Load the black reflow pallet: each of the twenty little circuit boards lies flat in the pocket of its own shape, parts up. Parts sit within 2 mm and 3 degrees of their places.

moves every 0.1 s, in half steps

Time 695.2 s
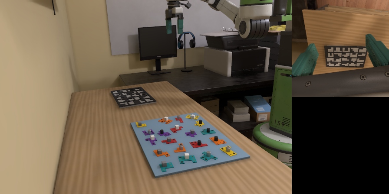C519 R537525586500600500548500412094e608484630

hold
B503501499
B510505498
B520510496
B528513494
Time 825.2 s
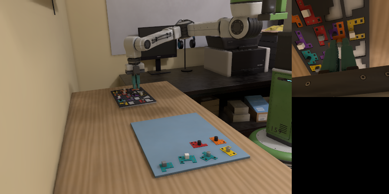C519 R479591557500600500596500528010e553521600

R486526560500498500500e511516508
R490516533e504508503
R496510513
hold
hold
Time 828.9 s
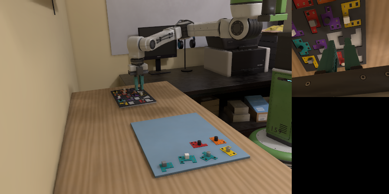C519 R485591544500600500596500529018e551521599

R542496393e468500472
R542500393498502500500e465506468
R540496393e462502463
R542498395e457506454
R542498395500502498500e452506445
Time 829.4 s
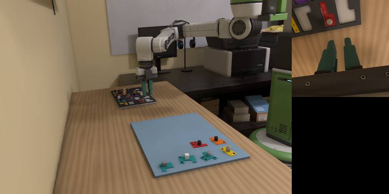C519 R496590517500600500596500528018e541522590

R542498395e453506443
R542502395500502500500e452510435
R542498395e453510429
R540498393498502500500e454506423
R542502393e457506420
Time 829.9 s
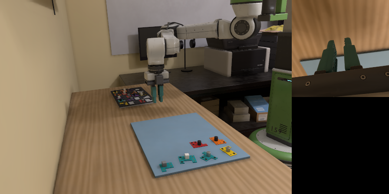C519 R507590489500600500597500526018e529523572

R542500395500502500500
R542500395500502500500
R540500395
R540500395498502500500e473504404
R542500395
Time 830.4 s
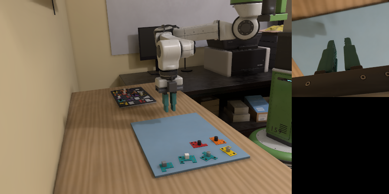C519 R516590464500600500597500524018e519525547

R542500395500502500500
R542502395
R542504395e498508392
R542506395498502500500e504502391
R540506397
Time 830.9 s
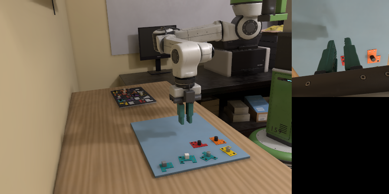C519 R528591434500600500597500523018e518527519

R537510403
R532516418500502502500
R524522441
R513520468
R504510488
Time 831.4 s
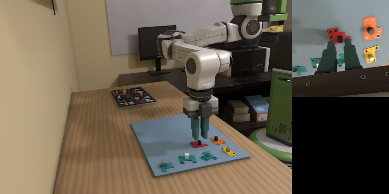C519 R535595416500600501598500522018e522530500

R500502498
hold
hold
R500512500
R500524500
R500524500e502510500
